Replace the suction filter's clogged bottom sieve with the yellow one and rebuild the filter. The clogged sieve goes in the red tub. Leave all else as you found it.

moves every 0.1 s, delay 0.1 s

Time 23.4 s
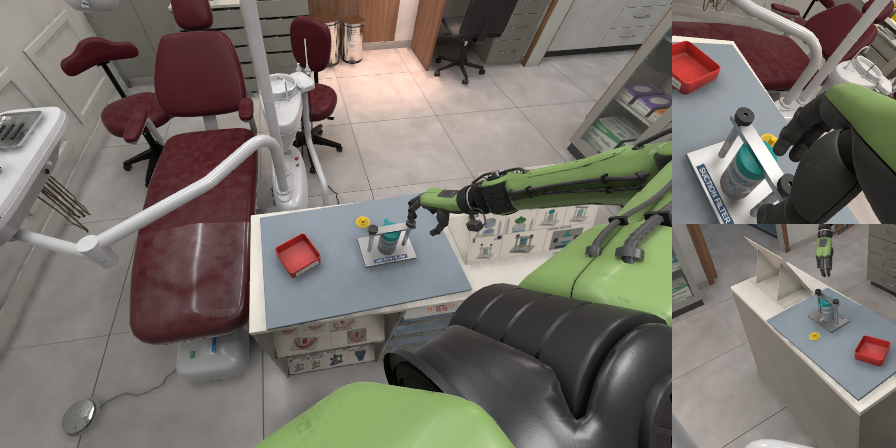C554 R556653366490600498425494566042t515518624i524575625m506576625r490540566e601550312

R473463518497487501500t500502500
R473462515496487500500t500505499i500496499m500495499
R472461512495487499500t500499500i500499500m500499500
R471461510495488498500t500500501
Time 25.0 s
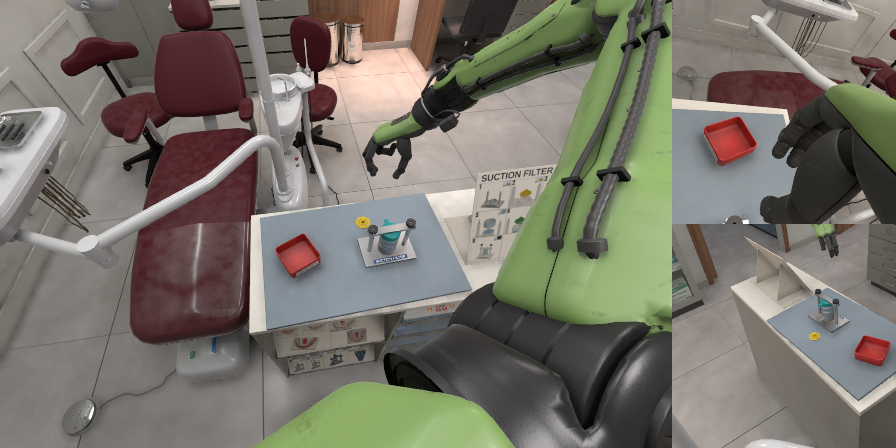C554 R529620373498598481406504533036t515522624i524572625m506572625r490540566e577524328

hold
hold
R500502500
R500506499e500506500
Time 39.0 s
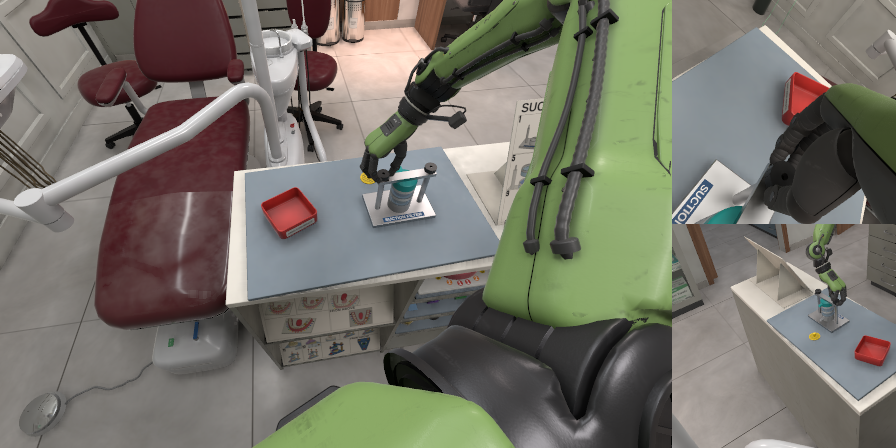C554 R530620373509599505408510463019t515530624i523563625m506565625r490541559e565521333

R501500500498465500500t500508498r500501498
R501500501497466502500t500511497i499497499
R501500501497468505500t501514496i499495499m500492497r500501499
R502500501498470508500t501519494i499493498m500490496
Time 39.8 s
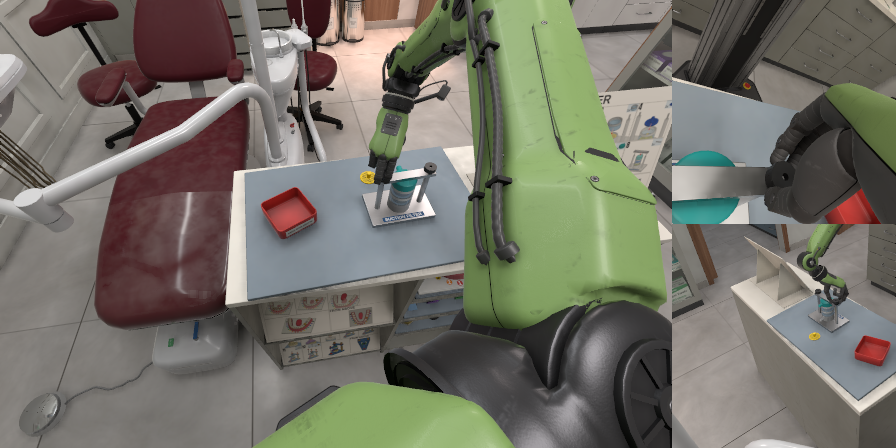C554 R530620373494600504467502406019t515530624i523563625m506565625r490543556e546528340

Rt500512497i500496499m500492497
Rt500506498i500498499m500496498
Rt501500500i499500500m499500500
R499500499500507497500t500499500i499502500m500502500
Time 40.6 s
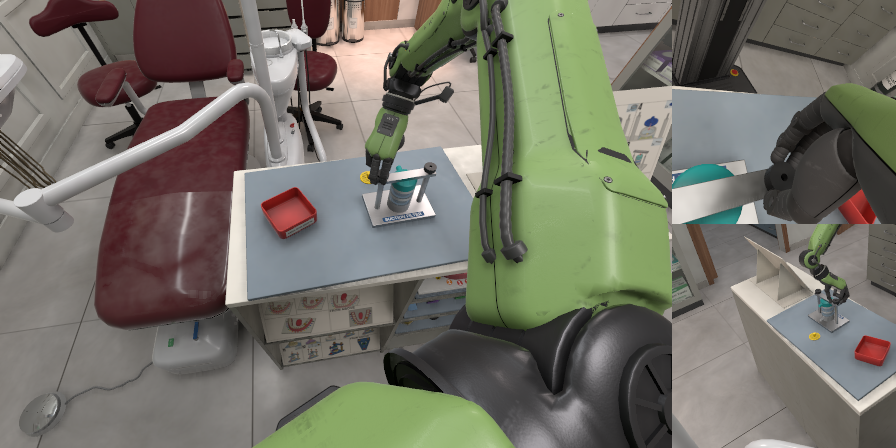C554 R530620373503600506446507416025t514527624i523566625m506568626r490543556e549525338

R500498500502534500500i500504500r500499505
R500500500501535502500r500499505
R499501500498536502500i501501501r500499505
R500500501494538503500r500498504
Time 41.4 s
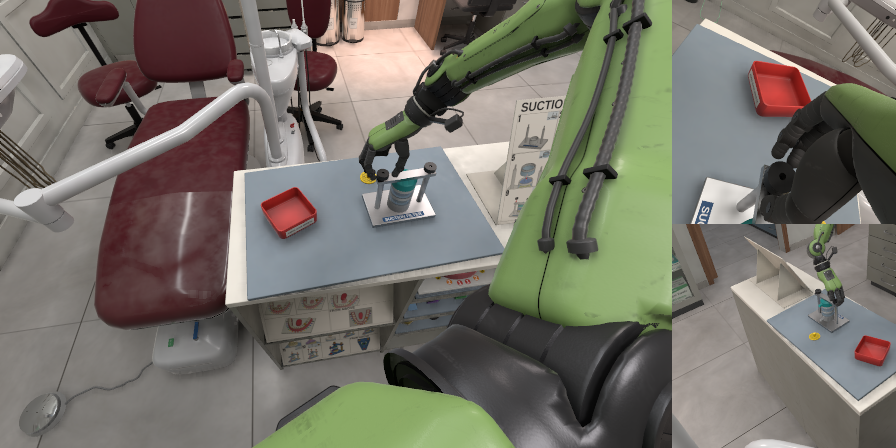C554 R529619373503599489401505510035t515522624i524572626m506572626r490540566e573522329

R500501500
R499500500499502500500
R499499500
hold
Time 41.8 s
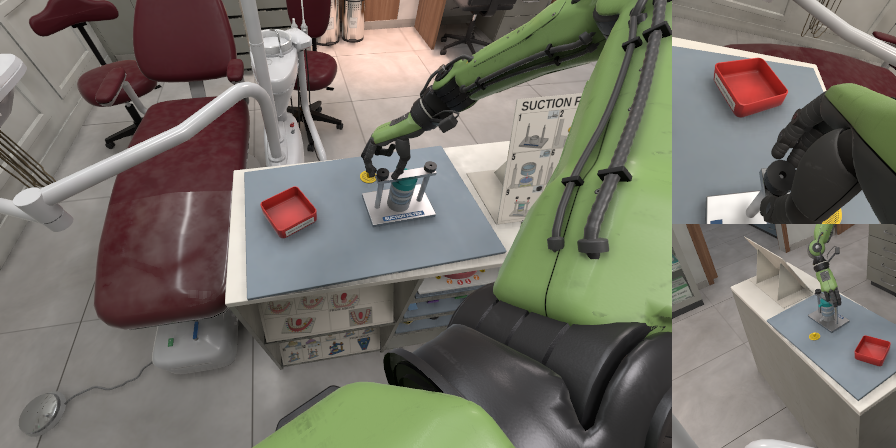C554 R529619373497598480406504533035t515522624i524572626m506572626r490540566e577524328

Rt500504501i500494500m500494500
R500501500
Rt500505500i500494500m500494500
R499501499501499500500i500498500m500499500
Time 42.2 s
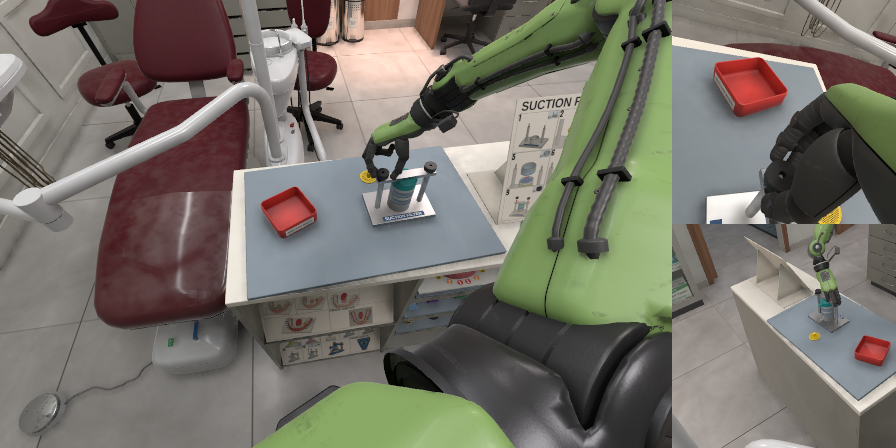C554 R529619373498598481406504533026t515526625i524566626m506567626r490540566e577524328

Rt501511497i499495498m500495498r500500499
R500500499500499499500t502521493i498490496m500490495r500500497
R500500499500498499500t502525491i498488496m500487495
R500500499501498500500t502523492m500487495r500500497
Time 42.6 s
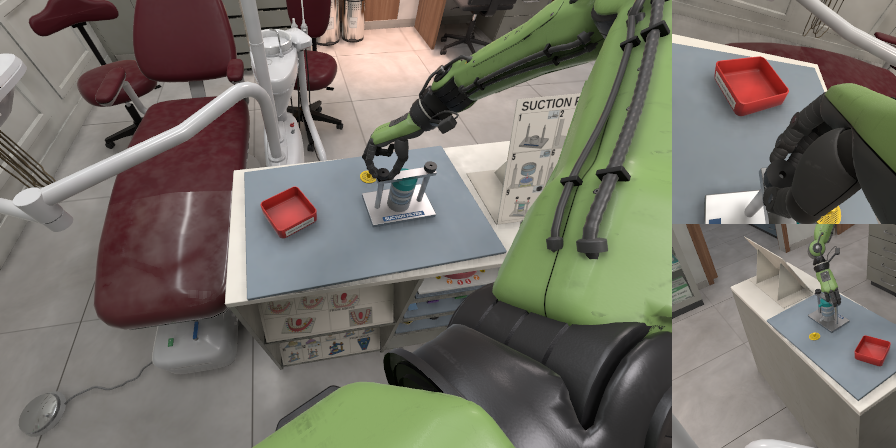C554 R529619373499598481405504531020t516530624i524563625m506566625r490541563e576524328

R500499498503492499500t502528488i498486495m500484493r500500497
R499499497507481497500t502531487i497484495m500483493
R498499497510471496500i497482494m500482492r500500497
R499499496511464496500t500528489i497484495m501484494r500501497
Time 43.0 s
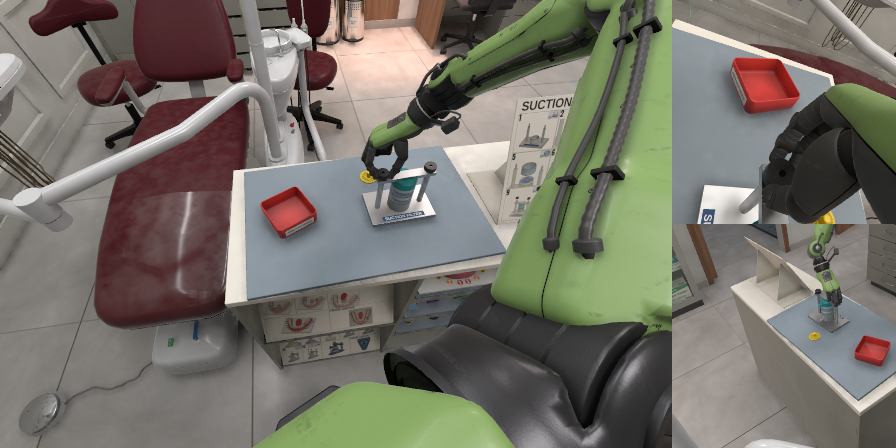C554 R529619373505600492400505507019t518531624i524564625m504565625r490541560e573522329

R499499495509460497500t498523492i498486496m501487495
R500500495506459497500t496518494i498488497m502491496r500501497
R500500496503461497500t494512496i497490497m502495497r500501498
R500500499500463497500t496508497i498492498m502498499
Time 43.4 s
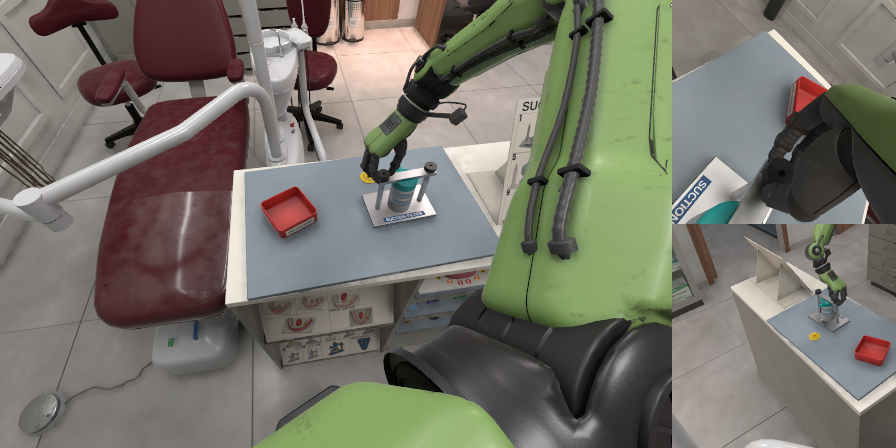C554 R530619373508599507413511452019t515531624i525566626m505563625r490542557e562521334

R501501500498464499500t498506498i498493498m501499499r500501499
R502500501497465502500t499504499i499495499m501500500
R502500502497467505500t501504499i498495499m501498500r500500501
R502500502498470507500t503507498i498492498m501496499r500500501
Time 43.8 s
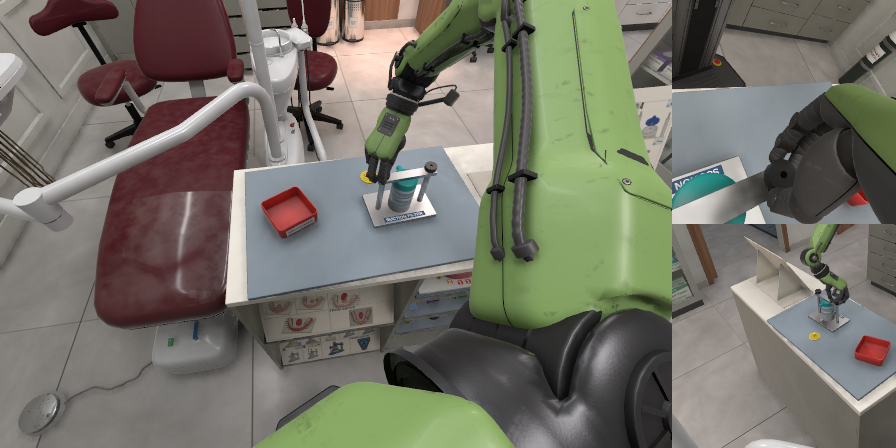C554 R530619373503600506444507418020t512530624i524565626m506566625r490543556e552524337

R501501502499478507500t503508498m500495498
Ri498491497r500500499
R501500501500497501500t503509498i498490497m500495498
Rt503511497i498489497m501494498
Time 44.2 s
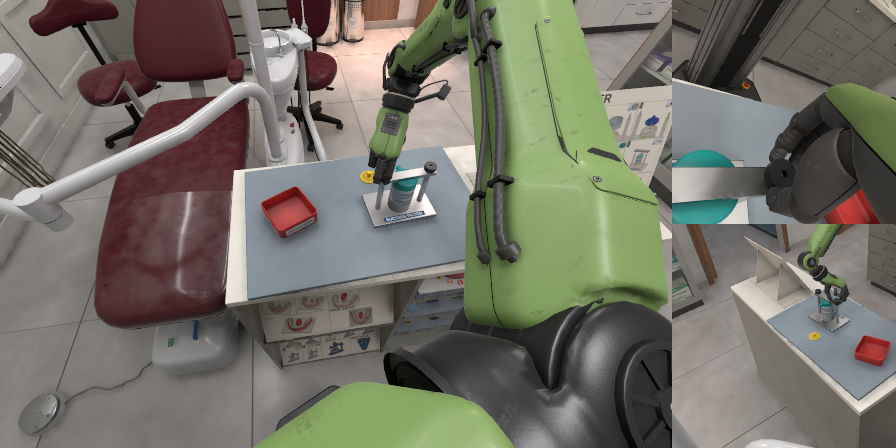C554 R530619373494600504467502406019t514531624i524565626m505565625r490543556e546528340

Rt503513496m501493497
Rt501507499i499494499m500497499
Rt500499500i499500500m499500500
R501499501501507497500t500498500i500501500m500502500
R499498500501518493500t500497500i500503500m500503500
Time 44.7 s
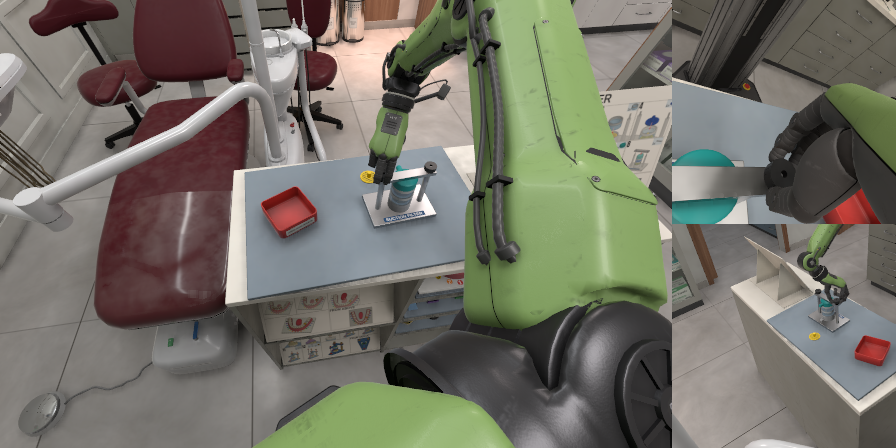C554 R530619373494600504467502406020t514530624i525565626m505565625r490543556e546528340

R499498500502527492500t500496500i500503500m500504500
R499498500503532494500t500494500i499506499m500505499r500499503
R499498499503533497500t501495501m501504500r500499505
R499498499502533500500i499503499m501502500r500497506
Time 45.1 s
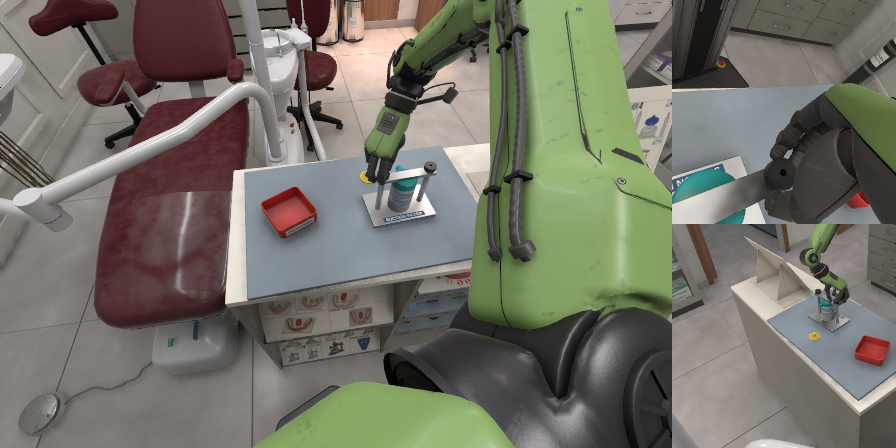C554 R530619373507599507431510428031t513525624i524571626m505571625r490542557e555522336

R500499499501534502500t501498500i499500500r500499506
R500500500499536502500t501499500i500499500r500499505
R500500501495538502500
R500500502491540503500r500500502
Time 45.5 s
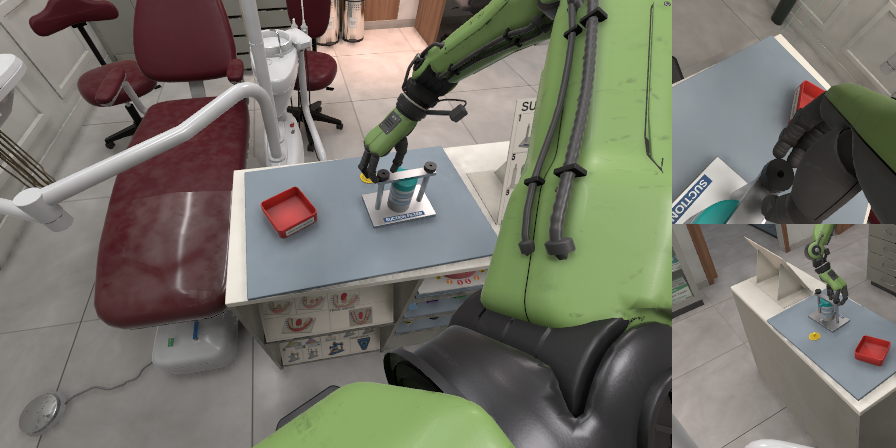C554 R530619373509600504406509466035t514523624i523572625m506572625r490540564e565521332

R500501502488539504500
R501501503487536504500
R501501502490526503500
R500501501496512501500
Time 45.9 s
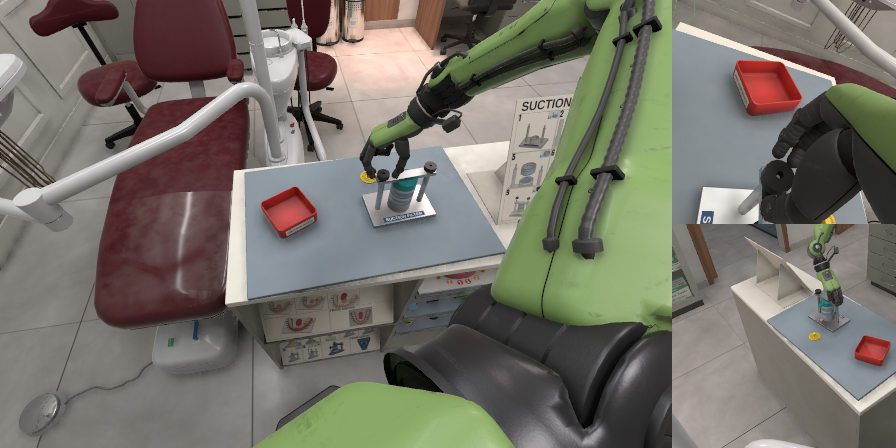C554 R529619373499598482404504528035t515522624i524572625m506572625r490540566e576524328

hold
R499499499500500500500
hold
R500500500t500505500i500495500m500495500
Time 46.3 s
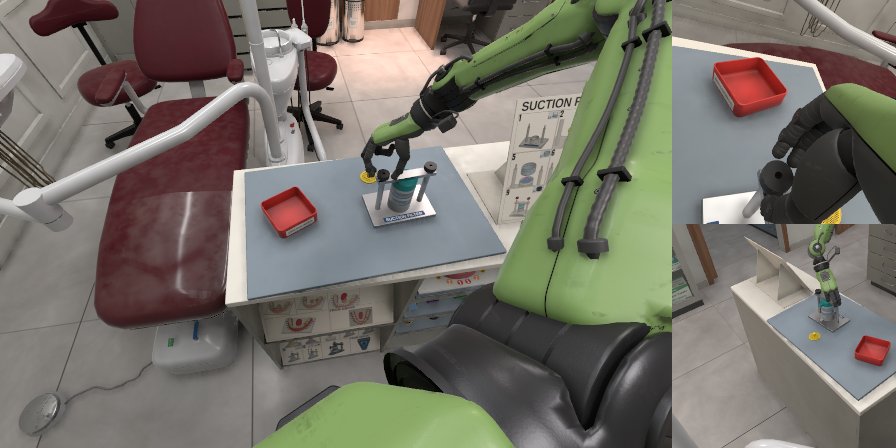C554 R529619373497598480406504533035t515522624i524572625m506572625r490540566e577524328

R500501500
R500501500501499499500m500495500
Rt500504500i500495500m500495500
Rt500505499i500497500m500497499
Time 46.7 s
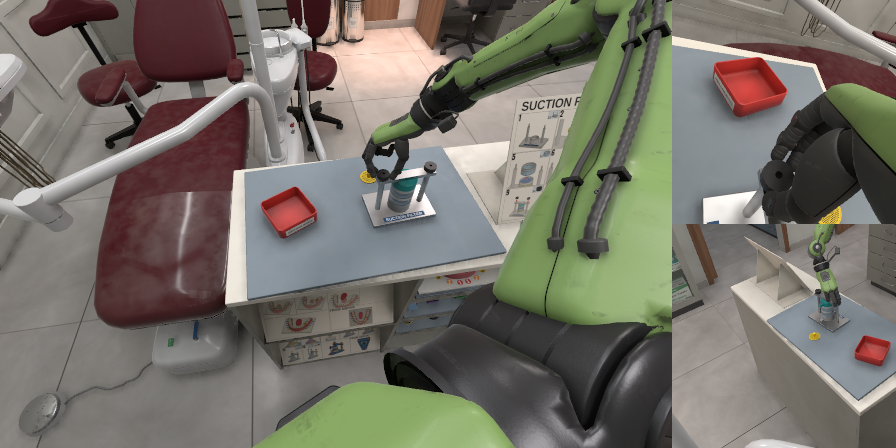C554 R529619373498598481405504532026t515527624i524567625m506567625r490540566e576524328

R500500499501499500500t502520493i499491497m500491496r500500498
R500500499501498500500t504534486i498484494m499486493r500500497
R499500499501498499500t504534485i497483494m499487494
R499499499503492498500t504534485i497481493m500487494r500500497
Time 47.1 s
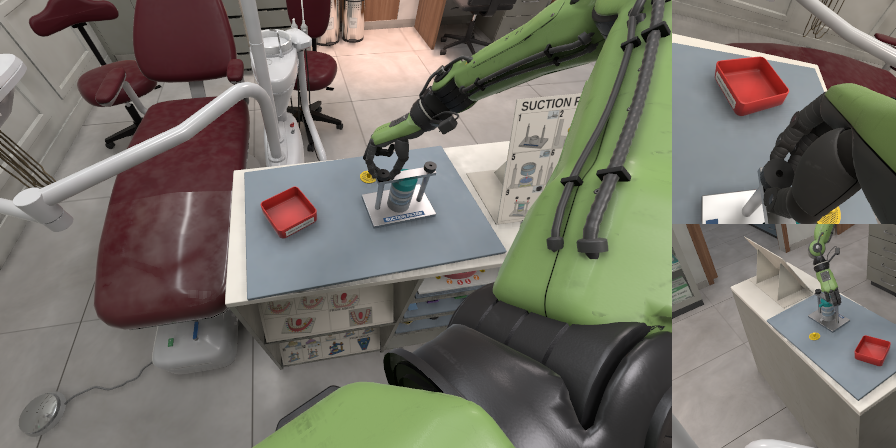C554 R529620373498598482405504531018t515531623i524565625m506561623r490540564e576524328

R498499498507482497500t504532486i497482494m500489496r500500497
R498499497510472497500t503528488i498483494m500490496
R499499497511464497500t503522492i498488497m500493498r500500497
R500500497510460497500t503517495i498491498m500495498
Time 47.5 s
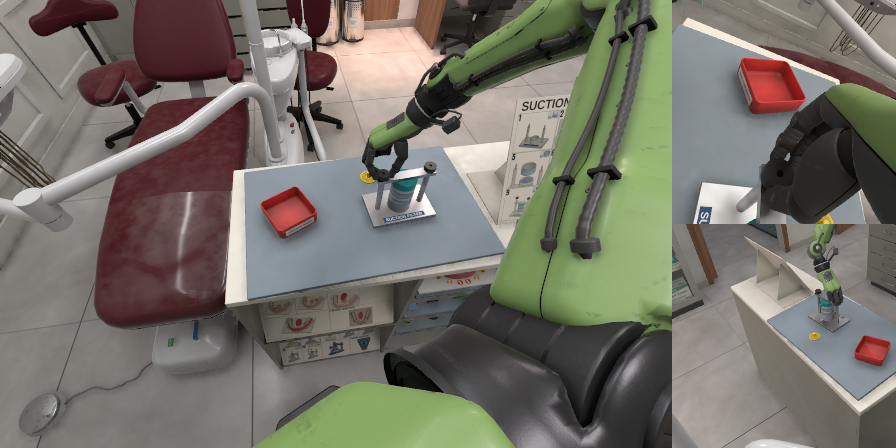C554 R530619373506600494400506499017t514531623i524565625m506562624r490540560e570522330

R500500498507461497500t503510498i499494499m500498499r500501497
R500500498503463497500t503507499i499495499m500498499
R501501499500464498500t503506499m500499499r500501498
R501501500498465499500t503505499i499496499r500501499
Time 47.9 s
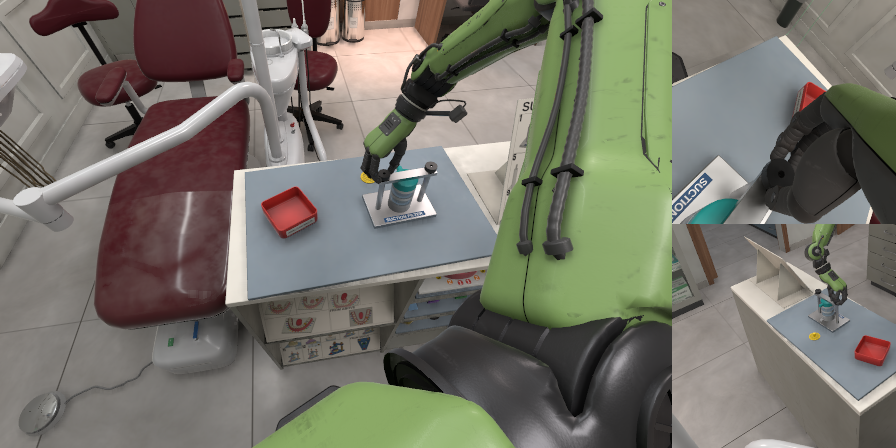C554 R530619373508599507417511445020t514530624i524566625m506563625r490541557e558522335

R502501501497466501500r500502499
R503501501497467505500t503507498i499493498m500497499
R503501501498470508500t503510497i499491498m500495498
R503501501499479507500t503514495i499489497m500493497
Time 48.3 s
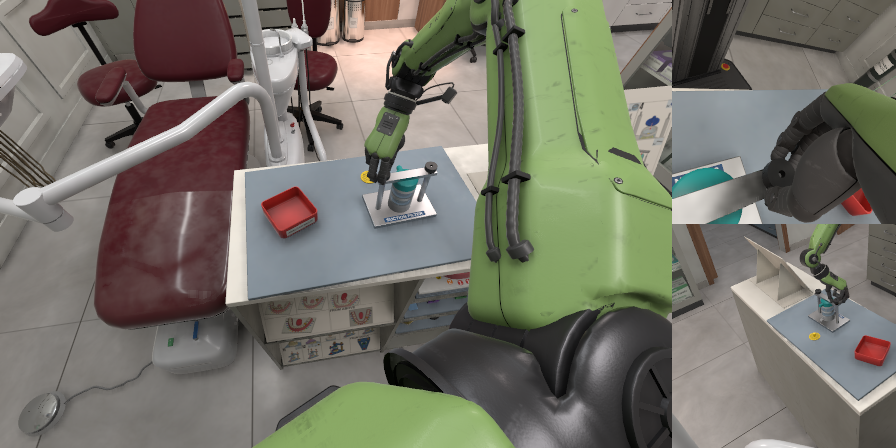C554 R530619373500600506454505411020t514530624i523567625m505564625r490543556e548527339

R502501501500490503500t503516495i499488497m500491497
Rt504517494m500491496
Rt504518494i498487496m500490496
Rt504517494m500491496
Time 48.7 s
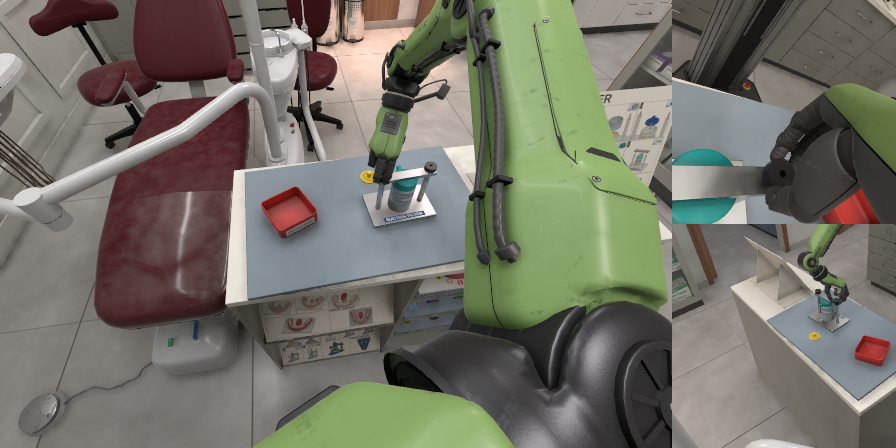C554 R530619373494600504468502405018t514531624i524566625m505563625r490543556e546528340

Rt502509497i499494498m500496498
Rt499500500i501500500m500501500
R502500501501507497500t500499500i500502500m500502500
R501499500501518493500t500497500i500503500m500503500
R500498499502527492500t501496500i500503500m500503500
R499498499503532494500t501494500i500504500m500505500r500499502
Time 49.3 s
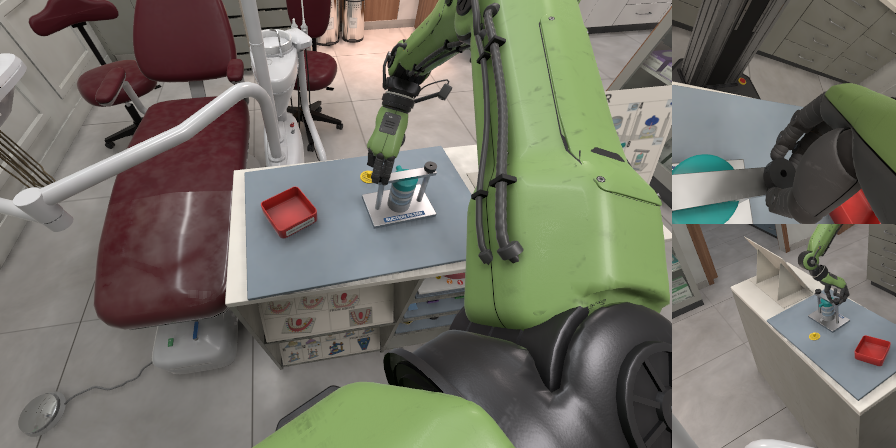C554 R530619373499600505456504410023t514529624i524569625m505566625r490543556e547526339

R500498499503534497500t501495501i500502500m501505500r500498506
R500498500502534500500t501496501m501503500r500497507
R500499500501535501500r500498506
R499501500498536502500r500499504
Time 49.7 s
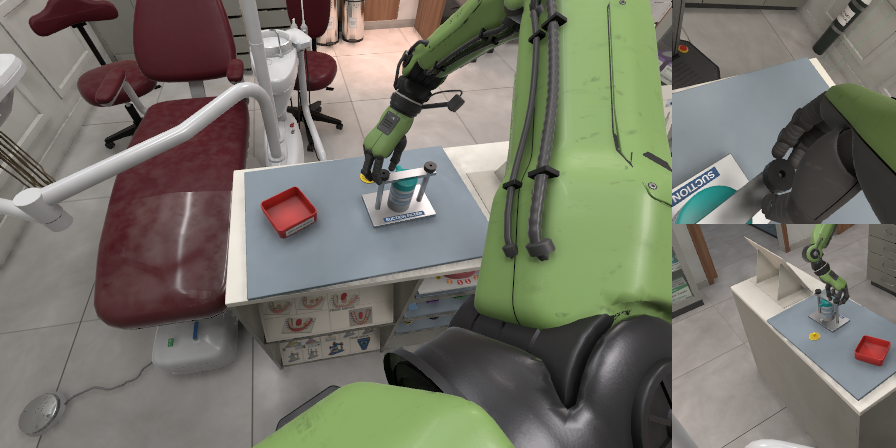C554 R530618373508599506415511448034t515523624i524572625m506572625r490540562e562521334

R500500501495538503500t500499500r500500503
R500499502491540503500
R500500502489539503500
R501502502488536503500
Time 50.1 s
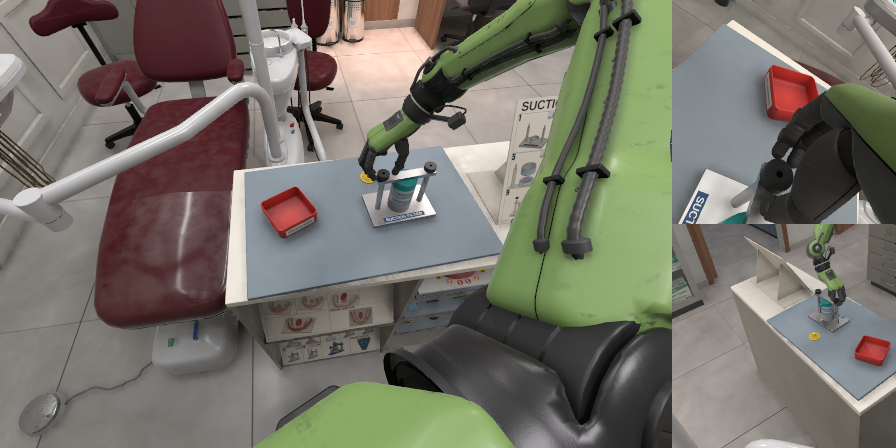C554 R529618373506600495400506496035t515522624i524572625m506572625r490540566e571522330

R501502502490526503500
R500501501495512502500
hold
hold
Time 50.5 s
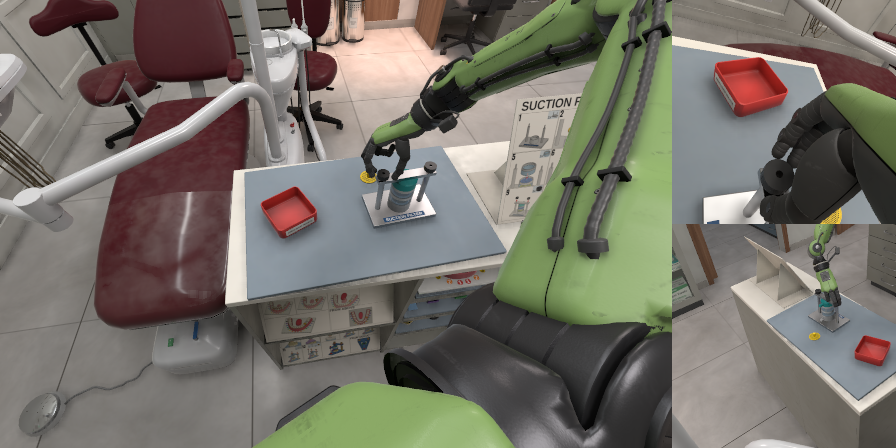C554 R529619373497598480406504533035t515522624i524572625m506572625r490540566e577524328

hold
Rt500505500i500495500m500496500
hold
R500501500501499499500t500505500i500495500m500496500
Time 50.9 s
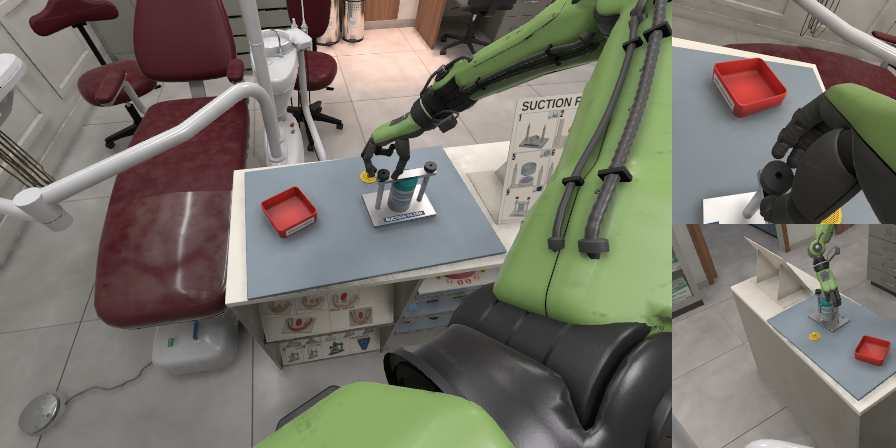C554 R529619373497598480406504533033t515522624i524571625m506571625r490540566e577524328

Rt500505500i500496500m500496500
R500500499501499499500t500505499i499498500m500498500
R500500499501498500500t502520493i498491497m500491496r500500498
Rt504535485i497483494m499485493r500500497
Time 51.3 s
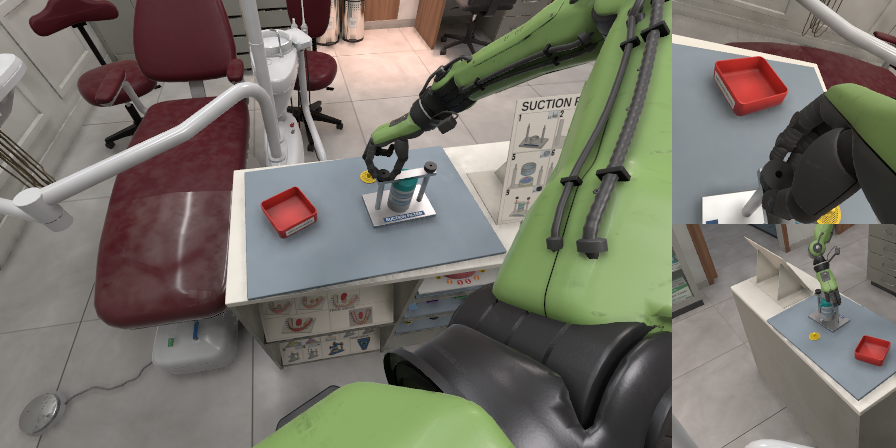C554 R529620373498598481405504532023t515528625i524566626m506566625r490540566e576524328

R499500500501497499500t505536483i498481493m499485493
R498499499505487498500t504535484i498480493r500500497
R498499498509476497500t504532486m500489496r500500497
R498499497511467497500t504528489i497484495m500491497
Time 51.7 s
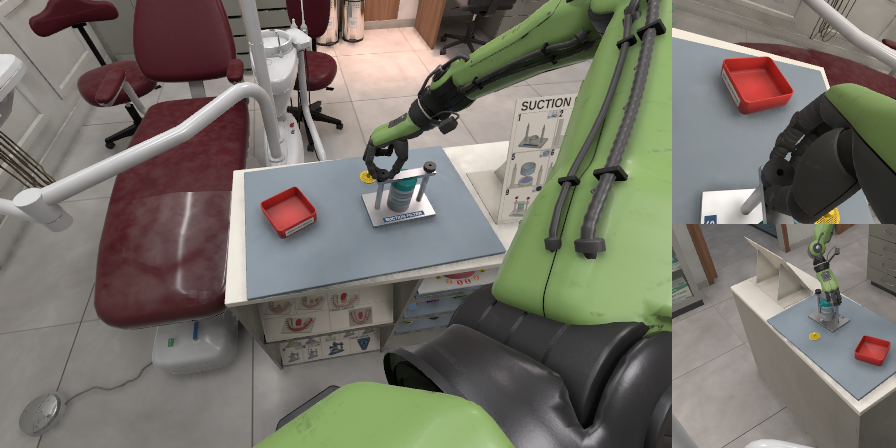C554 R529620373501599485403504523017t515531623i525565625m505561623r490540563e575523329

R499499497511462497500t504522492i497488496m500493498r500500497
R500500498508461497500t504514496i498492498m500497499
R500500499505461497500t504507499i499495499m501500500r500501497
R500500499502463497500t503505499i499495499r500501497
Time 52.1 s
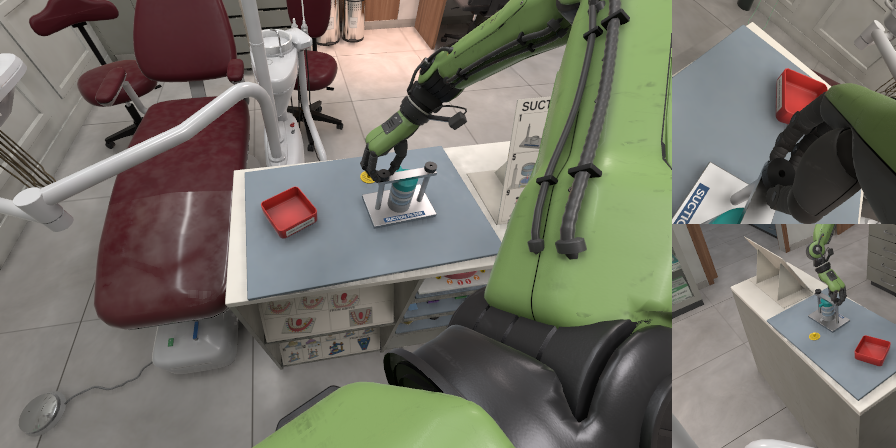C554 R530619373508600505407510463019t514531624i524566625m505563625r490540559e563521333

R501501500499465498500t503504499i499496499m501500500r500501498
R502501500497466500500r500502499
R502501501497466503500t503506499i499494499m500498499r500501500
R503501501498469506500t503510497i499491498m500496498
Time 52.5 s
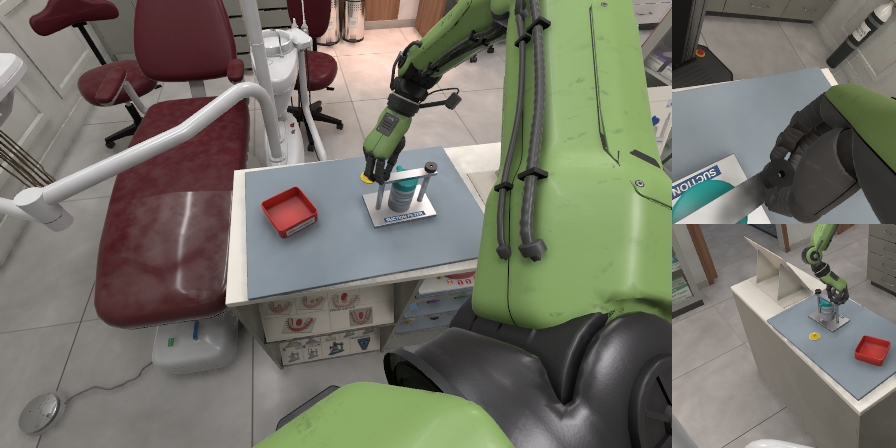C554 R530619373506600507435510425021t514530624i524566625m506564625r490542556e553523337

R503501501498474508500t503515495i498489497m500493497
R503501501499484505500r500501500
Rt504513496
Rt504514496i499488497m500493497
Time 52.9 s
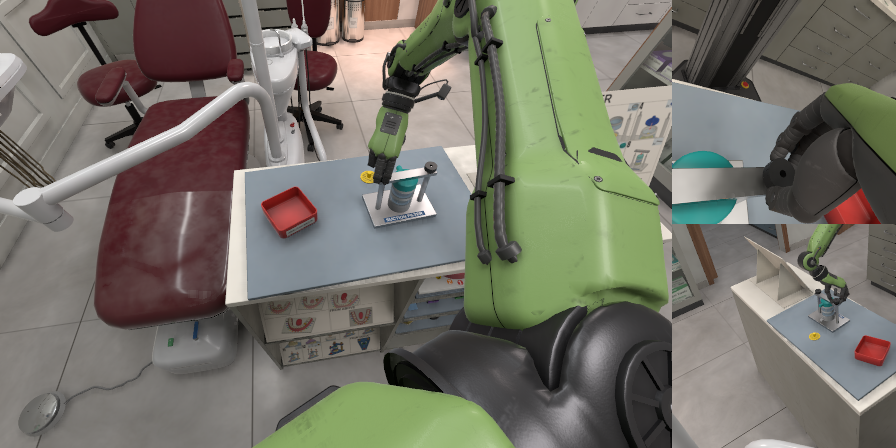C554 R530619373494600504466502406019t514531624i524566625m506564625r490542556e546528340

Rt504516495m500492496
Rt503512497i499491498m500494498
R502501501t501504499i499497499m500498499
R502501501501503499500t500499500i499501500m500501500
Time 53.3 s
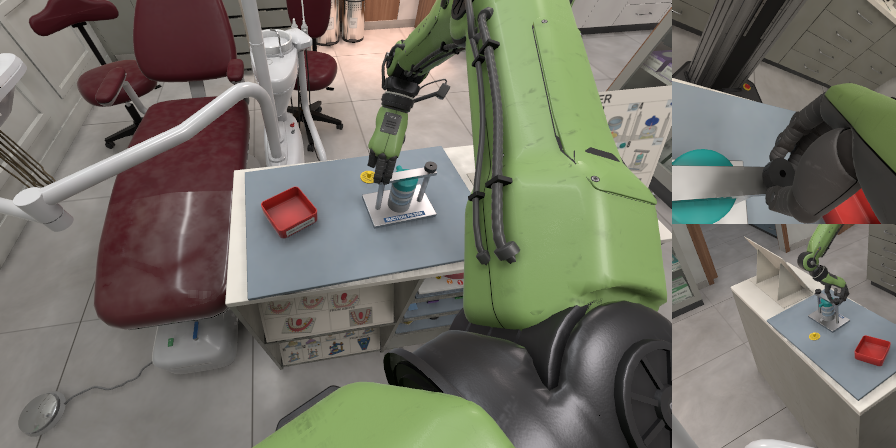C554 R530619373494600504467502406019t514531624i524566625m506564625r490543556e546528340

R501500500501512496500t500498500i499502500m500502500
R500499500502523493500t501496500i500503500m500503500
R500498500503531493500t501496500i500504500m500504500
R500497499503533495500t501494500i500505500m500505500r500498504
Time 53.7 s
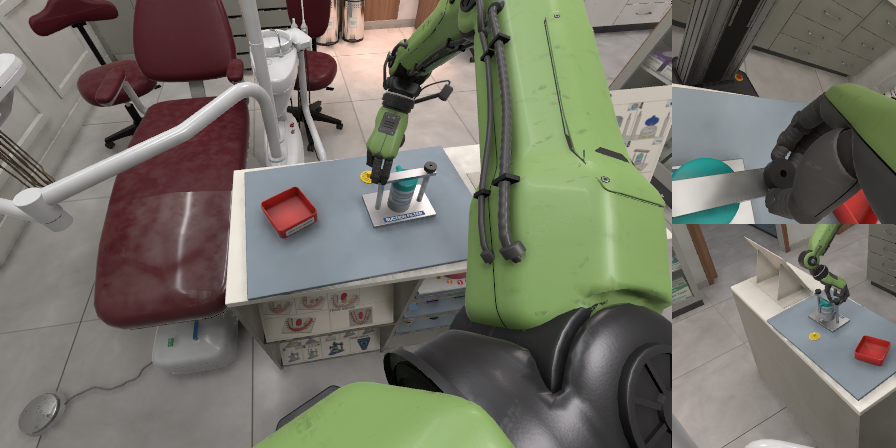C554 R530619373501600506452506413024t514529624i523568626m506567625r490543556e548526339

R500498499502533498500i500502500m500504500r500499505
R499499500502534500500m500502500r500499505
R499500500500535502500t500498501r500499505
R500500500497537503500r500499504
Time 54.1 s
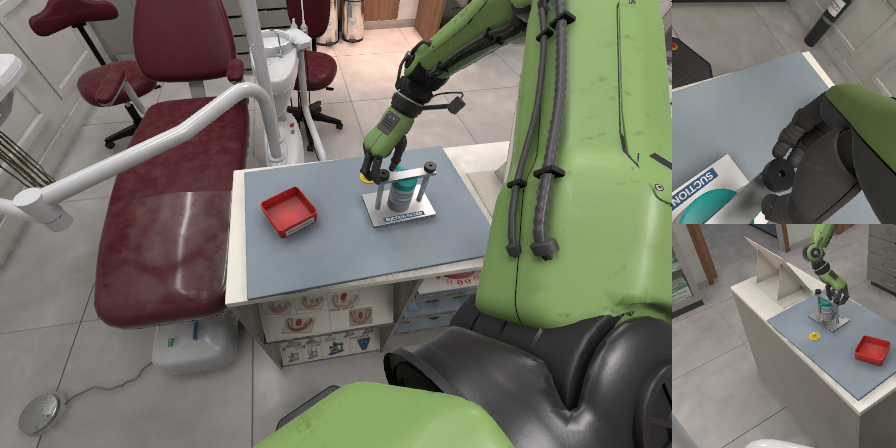C554 R529618373509599506412511453034t515523624i524572626m506572625r490542561e563521333

R501500501493540503500r500499504
R501500502489541503500
R500500502488537503500
R500501502489532503500
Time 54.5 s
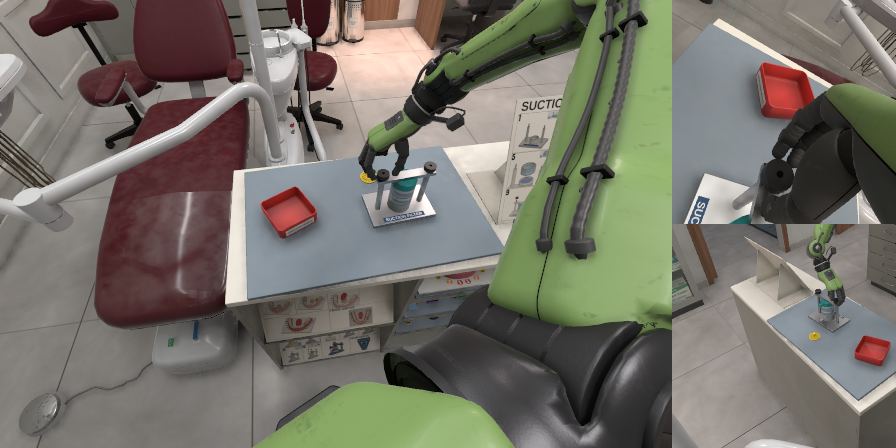C554 R530619373505600492400505504035t514522625i524572626m506572625r490541566e572522330

R500501501493519502500
hold
R500501500
hold
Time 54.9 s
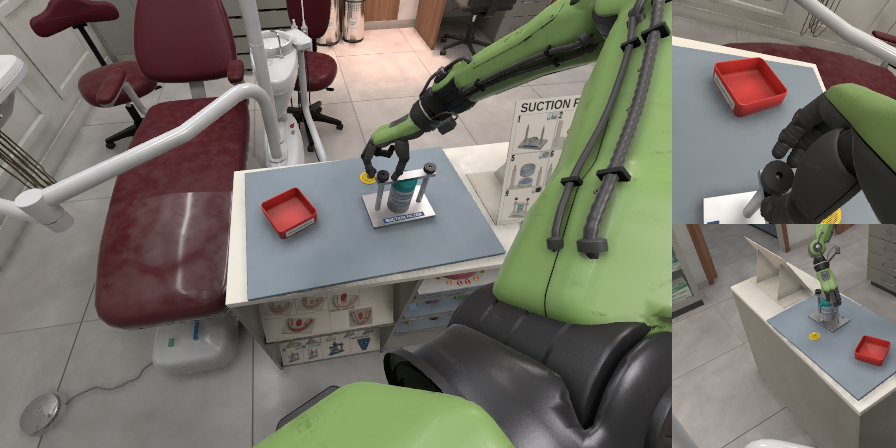C554 R529620373498598481406504533035t514522625i524572626m506572625r490541566e576524328

Rt501505500i500495500m500496500
Rt501506500m500495500
Rt500506500i500494500m500495500
R499501500t500504500i500496500m500495500
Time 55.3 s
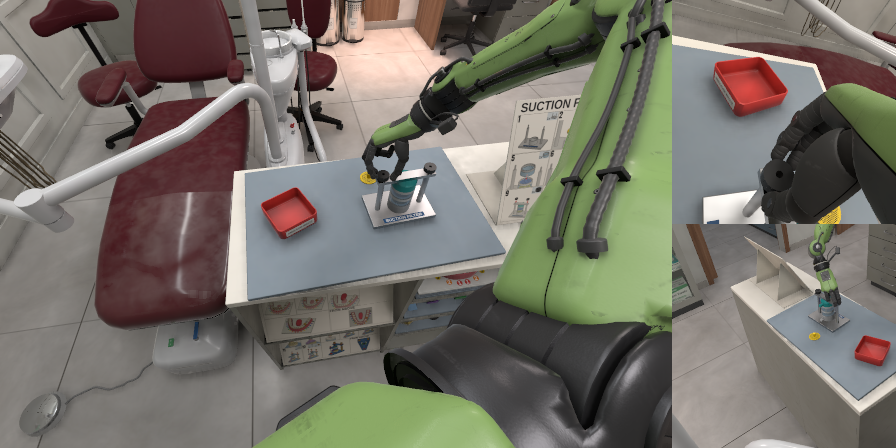C554 R530620373498598481406504533027t515526625i524568626m506568625r490541566e577524328

R499501500500499500500t500506498i500496499m500497499
Rt502520494i499490497m500492497r500500498
R500500500501499499500t503532487i498485495m499487494r500500497
R500500500501498499500
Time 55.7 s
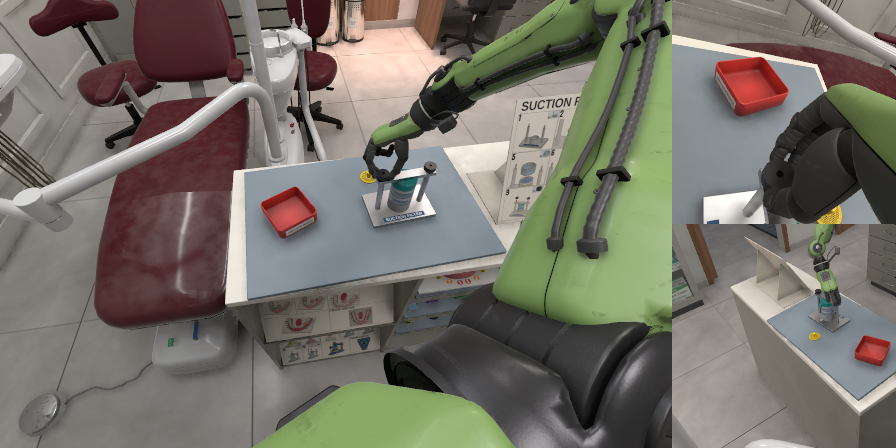C554 R529619373498598481405504532019t515530624i524565625m506563624r490541565e576524328

R499500500502496500500t503528489i498485495m500490496r500500497
R498500499505487499500t502520493i498489497m500494498r500500497
R498499498509476497500t502515495i498492497m500497499
R499500497511467496500t502511497i498494498m500498499r500500497
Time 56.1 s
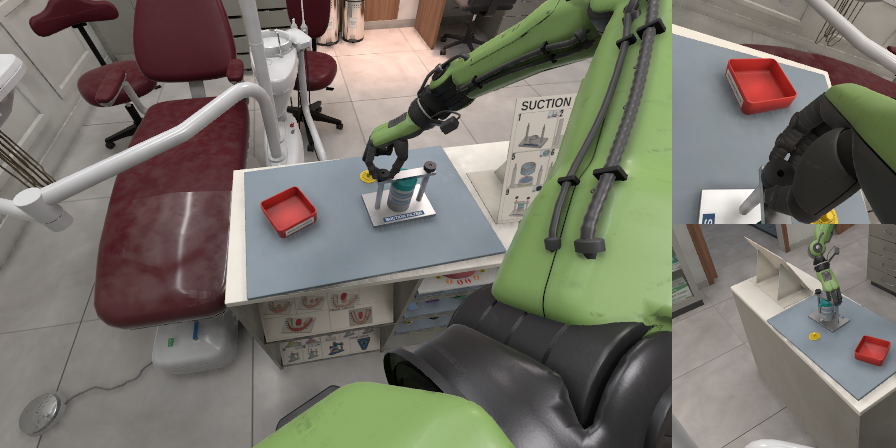C554 R529619373503599489401505512018t515530624i524565625m506562624r490541561e573523329

R499500497511462496500t501508498i499495499m500499500
R500500498508461497500t501507499r500501497
R500500499505462497500t501509498i499493499m500498499
R500501499502463498500m500497498r500501498
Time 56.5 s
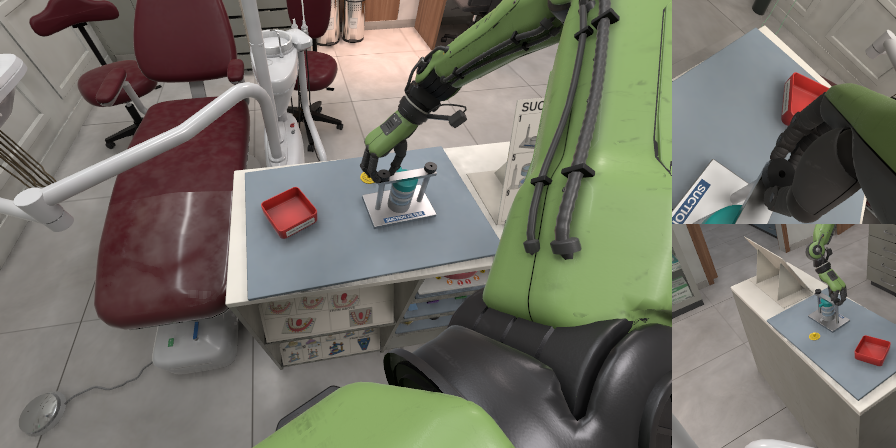C554 R530619373509599506410510457020t515530624i524566626m506564625r490541558e563521333

R501501500499465498500m500497499r500501498
R502501501497466500500t501508498i500494499
R502501501497466503500r499501499
R503501501498469507500t502507498m500497499
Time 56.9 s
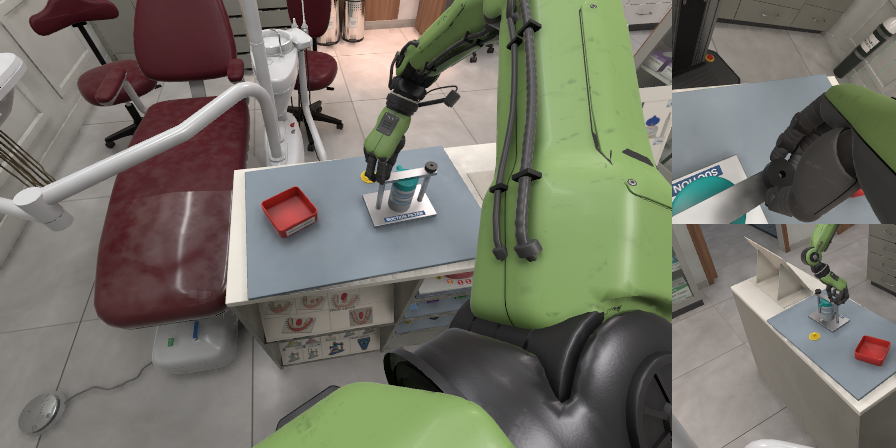C554 R530619373505600507439508421020t514530624i524566626m506564625r490542556e553523337

R503501502498474508500t502506498i499495498m500498499
R502501502499484505500t502504499i499496499m501499499r500500501
Rt503503499r501499502
Rt503507498i499493498m500496498
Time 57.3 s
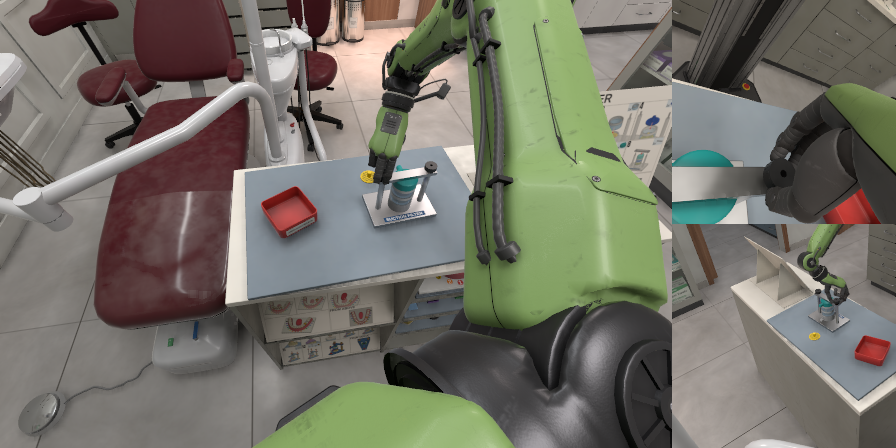C554 R530619373494600504467502405020t514530624i524566626m506565625r489543556e546528340

Rt503513496i499489497m500493497
Rt502512497i499491498
Rt501504500i500497500m500498500
R502500501501503499500t500499500i500501500m500502500
R501499500501513496500t500497500i500503500m500503500
R500499500502523492500t500496500i500504500m500504500
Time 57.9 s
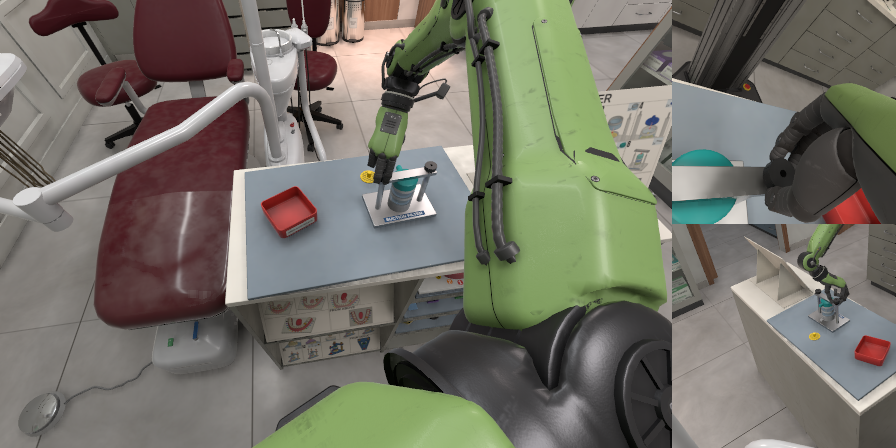C554 R530619373496600505464503407022t514530624i524567626m506566625r490542558e547527339

R500498500503530493500t501495500i499505500m500504500
R499497499503533495500t501495500m500505500r500499503
R499498499503534498500t501496500r500499505
R500499500502534501500t500497500m500501500r500499506
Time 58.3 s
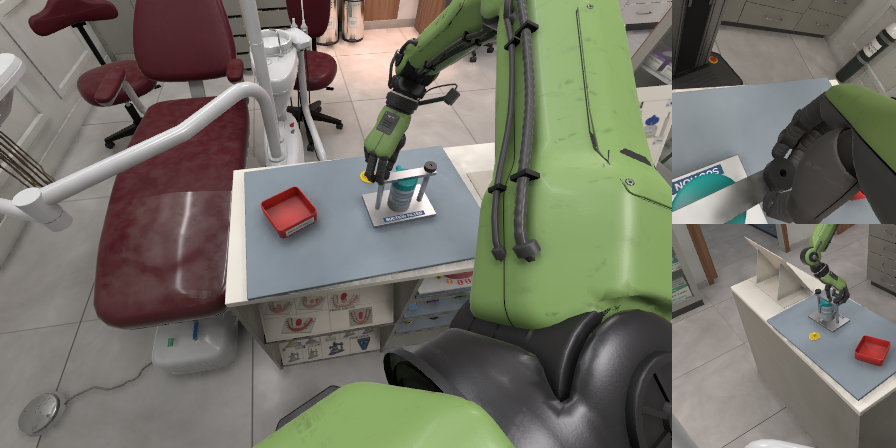C554 R530618373507600507432510428031t515525624i523572626m506570625r490542558e553523337

R500500500500535502500r500499505
R500500500497537502500
R500500501493539503500r500500502
R500499502489540504500
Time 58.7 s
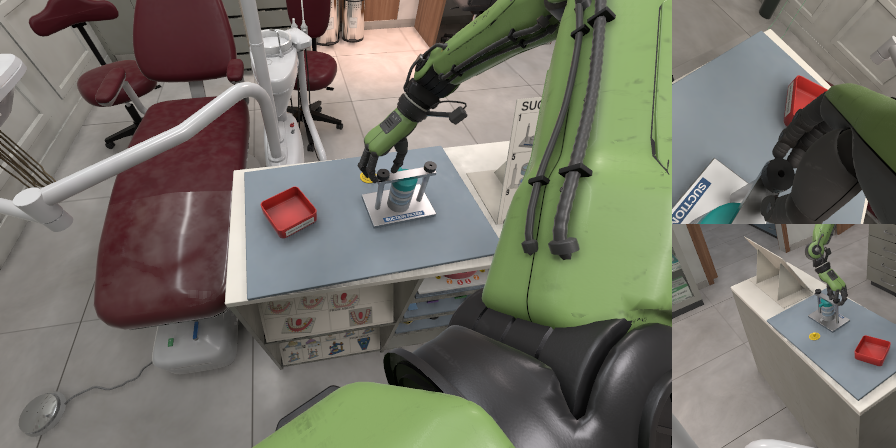C554 R529619373508600502404509473035t515522624i523572626m506572625r490540565e566521332

R501501502488538504500
R501501503488532503500
R500501501493519502500
hold
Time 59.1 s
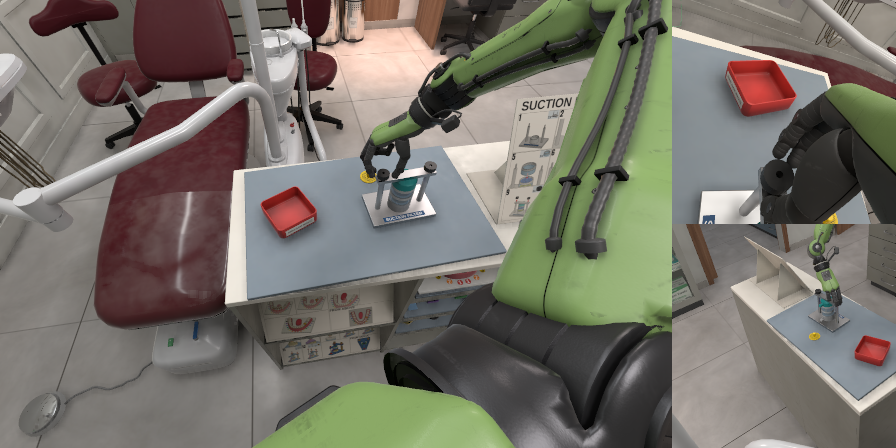C554 R529619373499598482404504528035t515522624i523572626m506572625r490540566e576524328

R500500499500501500500
R500500500
R500500500
Rt500504500i501495499m500497500
Ri500494499m500496500
